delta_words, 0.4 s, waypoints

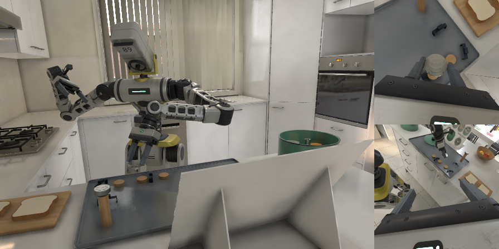R -532 121 1169, 66 56 -50, -32 -40 -86, 110. L -201 329 848, -31 81 -49, -84 0 54, 55. Base. Camera 430, -1 23 97, 100 4 0

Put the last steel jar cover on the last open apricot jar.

L right 138 up 47 away 1 ccw 25 close 10 B500500500
